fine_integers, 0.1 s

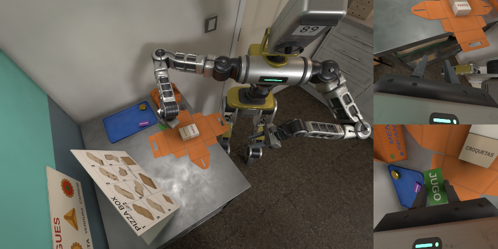R 229 -493 948, -27 -28 -92, 53 75 -39, 41. L 293 -40 926, 2 -72 -69, -100 -2 0, 40. Base. Camera 723 -297 1696, -55 -9 -83, -11 99 -4
22934,-49282,94844,-8949,-27786,5378,4056,29255,-3988,92581,17701,-17302,7553,3977,0,0,0

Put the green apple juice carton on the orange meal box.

22679,-45671,94829,-4145,-27816,4563,3571,29252,-3984,92582,17697,-17300,7559,3977,1,3,3
